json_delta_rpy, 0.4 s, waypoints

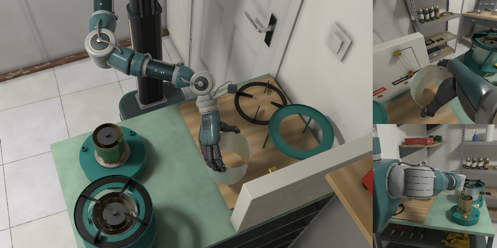R 766 -16 198, 45 48 -75, 69 -72 -4, 96, tips 16 -23 117, 22 116 118, 4 115 121, -13 112 119, -28 106 101. Base. Camera 1228 -383 1212, -50 23 -84, 38 92 3

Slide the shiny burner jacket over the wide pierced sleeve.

{"arm": {"position": {"x": -56.5, "y": -88.4, "z": 43.3}, "rotation": {"roll": 0.2, "pitch": 0.0, "yaw": -6.6}, "thumb": {"thumb_x": -2.9, "thumb_y": 18.3, "thumb_z": 5.5}, "index": {"index_x": -2.1, "index_y": -19.9, "index_z": 6.9}, "middle": {"middle_x": 1.3, "middle_y": -12.8, "middle_z": 2.7}, "ring": {"ring_x": 1.3, "ring_y": -6.9, "ring_z": 2.0}, "little": {"little_x": 0.0, "little_y": -0.1, "little_z": 0.1}}, "base": {"forward": -0.3, "left": -0.2, "turn_left": 0.0}}
